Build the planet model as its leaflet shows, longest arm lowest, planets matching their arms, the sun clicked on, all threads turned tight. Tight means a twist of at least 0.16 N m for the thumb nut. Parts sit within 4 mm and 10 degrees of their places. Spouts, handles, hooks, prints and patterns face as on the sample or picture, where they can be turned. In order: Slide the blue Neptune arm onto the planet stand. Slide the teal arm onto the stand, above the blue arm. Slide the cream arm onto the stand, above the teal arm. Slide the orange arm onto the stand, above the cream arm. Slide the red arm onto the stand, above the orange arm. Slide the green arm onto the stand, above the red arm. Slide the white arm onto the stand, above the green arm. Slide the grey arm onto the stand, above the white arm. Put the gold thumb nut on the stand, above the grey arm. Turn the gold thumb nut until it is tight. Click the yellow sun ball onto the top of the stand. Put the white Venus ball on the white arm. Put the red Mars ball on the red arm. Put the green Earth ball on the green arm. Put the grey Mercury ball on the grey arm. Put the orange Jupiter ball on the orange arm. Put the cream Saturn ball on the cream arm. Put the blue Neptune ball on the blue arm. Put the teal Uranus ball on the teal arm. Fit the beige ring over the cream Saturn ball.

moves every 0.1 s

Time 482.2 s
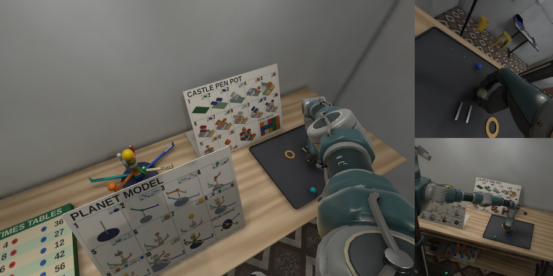C550 R603669369497600503529503404017t515531624i524562625m506563624r490541560l479540555e568583323 E476550

hold
Rr500501499l500501499
hold
R498495496
R496492495500499500500
R492487496501494499500
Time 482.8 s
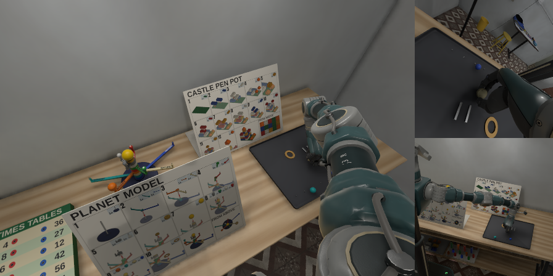C550 R603668369497600502530503405017t515531624i524562625m506563624r490542559l478541554e571579323 E476550

R487486496501490498500
R489489497501492498500
hold
R499499498500499500500
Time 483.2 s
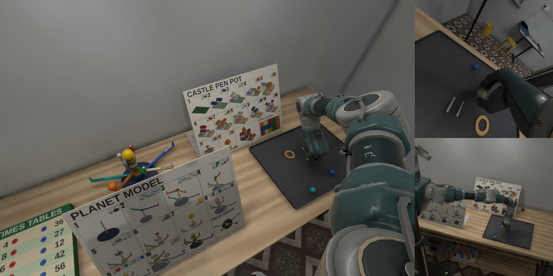C550 R599664369499600504539504408017t515531624i524562625m506563624r490542559l478541554e578570322 E476550

hold
R499499498
R491494498500497500500e503499498
R477485498500491500500e511489495
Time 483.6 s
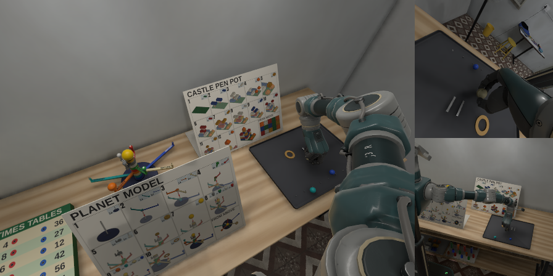C550 R599664369499600503540503409017t515531624i524562625m506563624r490542559l478541554e578569322 E476550

R465479499500485500500
R461479499500483500500
R461482499500483500500
R462485499500484501500
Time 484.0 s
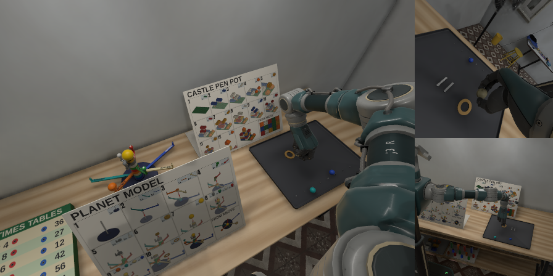C550 R584657369498600503559504419017t515531624i524562625m506563624r490542559l478541554e583562320 E476550

R462487499500483501500
R462488499499483500500
R462488498500483500500
R462488498500484500500
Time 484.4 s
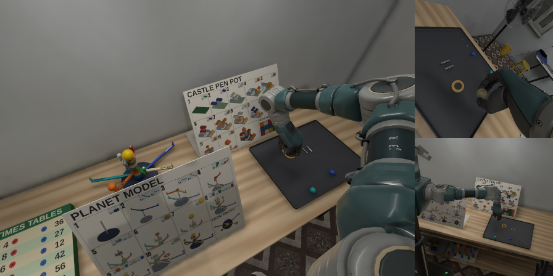C550 R569652369497600502576503435017t515531624i524562625m506563624r490542559l478541554e582559321 E476550

R463489498500484500500e489493508
R463490499500483500500e487494509
R463491498500483501500e488494508
R463491497499483501500e487497508
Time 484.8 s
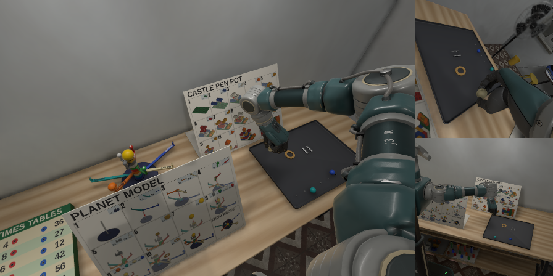C550 R555648369497600502589504455017t515531624i524562625m506563624r490542559l478541554e578556324 E476550

R463491497500484500500e486496508
R463492497500484500500e484497509
R463494496500484500500e483496509
R464494496500483500500e482496509
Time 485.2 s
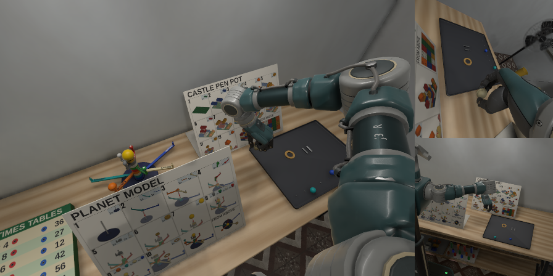C550 R540645368497600501597504476017t515531624i524562625m506563624r490542559l478541554e572555328 E476550

R464494495500483503500
R465495495501483507500
R466496495501483511500
R467497495500484512500
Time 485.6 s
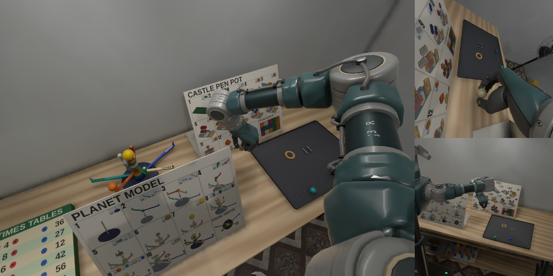C550 R526643366489599500599511499017t515531624i524562625m506563624r490542559l478541554e568554329 E476550

R467498494499484513500
R466499494498483512500
R467499494498483512500e499498501
R466500494497483512500
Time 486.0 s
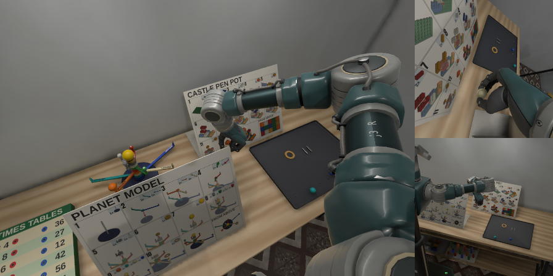C550 R512643364473596494594527522017t515531624i524562625m506563624r490542559l478541554e568554329 E476550

R467501494496484512500
R466502494496484512500
R467502494495486512500
R467502493495489511500
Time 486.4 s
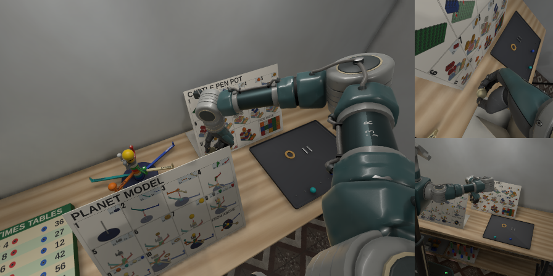C550 R498643362461590481581544539017t515531624i524562625m506563624r490542559l478541554e566555330 E476550

R467503493495493511500
R467504492495497511500e489506504
R467504492494500511500
R468504492494501510500
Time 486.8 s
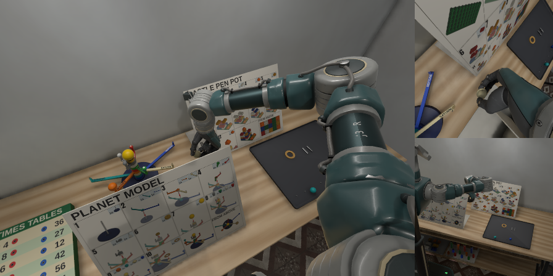C550 R485644359450582472571558540017t515531624i524562625m506563624r490542559l478541554e562558332 E476550

R467505492494500511500
R467505491495500511500
R474504493496500508500
R486502495498500504500
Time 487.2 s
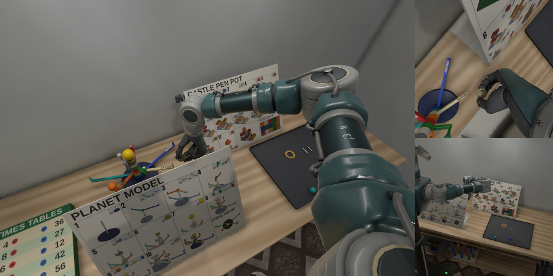C550 R472646356439572466563570535017t515531624i524562625m506563624r490542559l478541554e557562333 E476550

R496500498
hold
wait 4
R500500499
hold
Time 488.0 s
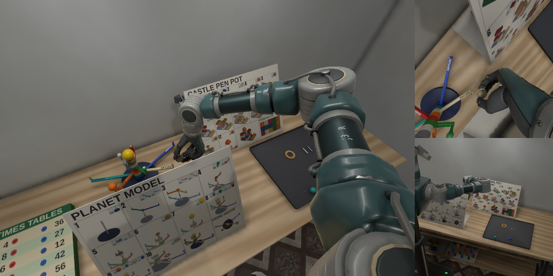C550 R471646356438571466562571535017t515531624i524562625m506563624r490542559l478541554e557563333 E476550

hold
R494501499
R488501499
R483502499
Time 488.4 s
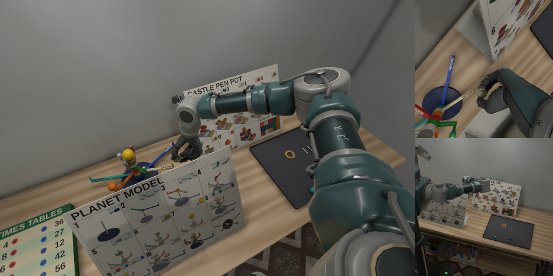C550 R468646356438571465562571535017t515531624i524562625m506563624r490542559l478541554e555563334 E476550

R483503499
R487505498
R492505497e490501502
R497503498
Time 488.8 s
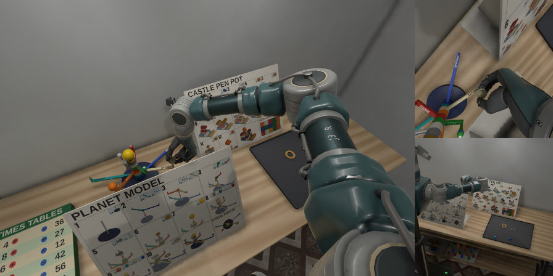C550 R464649355438571465562571534017t515531624i524562625m506563624r490542559l478541554e550565334 E476550

hold
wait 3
R498500498
R498501497
R498501497
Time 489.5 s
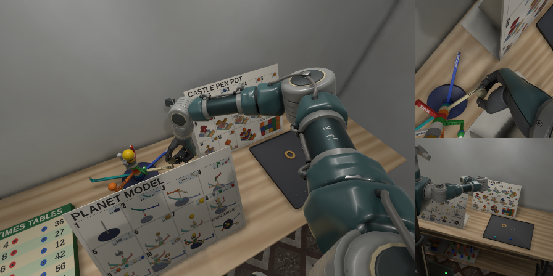C550 R464649355438571466562571534017t515531624i524562625m506563624r490542559l478541554e549565335 E476550

hold
hold
R500500499
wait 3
R500501499
R500502499
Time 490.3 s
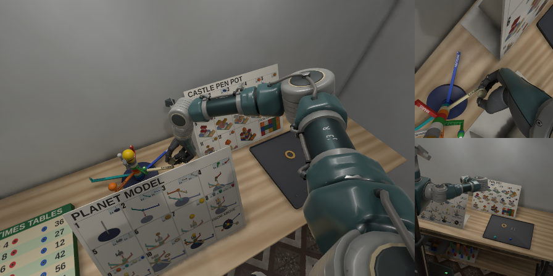C550 R464649355438571466562571535017t515531624i524562625m506563624r490542559l478541554e549565335 E476550

R499503498
R499502498
hold
R500500499
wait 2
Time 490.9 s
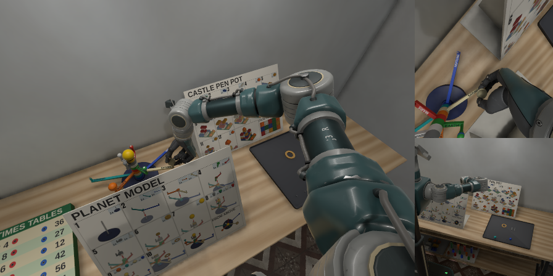C550 R463650355438571466562571535016t515531624i524561625m506563624r490542559l478541554e549565335 E476550

Rt500509498i499495498m500497499
Rt501513497i499493498m500495499r500500499l500500499
R500501499r500501498l500501498
R500502499t501513496
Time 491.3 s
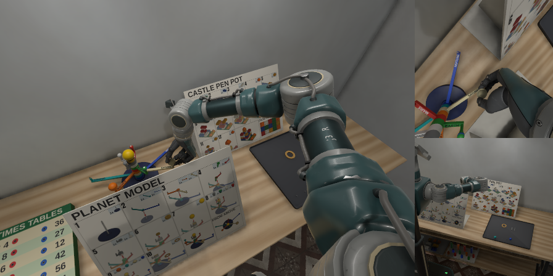C550 R464651355438571466562571535015t515531624i524560625m506562625r490542558l478541552e549565335 E476550

R500504499r500501498
R500505499
R500505499m500497499l500500499
hold
